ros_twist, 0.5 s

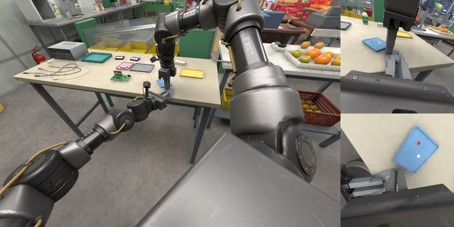R 551 -447 16, 1 0 -100, 45 -89 0, 6. L 511 -405 16, 24 -95 -19, -97 -24 0, 12. Camera 108 -55 404, 51 -48 -71, -68 -73 0

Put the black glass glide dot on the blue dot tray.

right_twist: {linear: {x: 0.000, y: 0.000, z: 0.001}, angular: {x: 0.01, y: 0.00, z: 0.00}}
right_gripper: {position: 0.007}
left_twist: {linear: {x: 0.000, y: 0.000, z: 0.000}, angular: {x: 0.00, y: 0.00, z: 0.00}}
left_gripper: {position: 0.012}
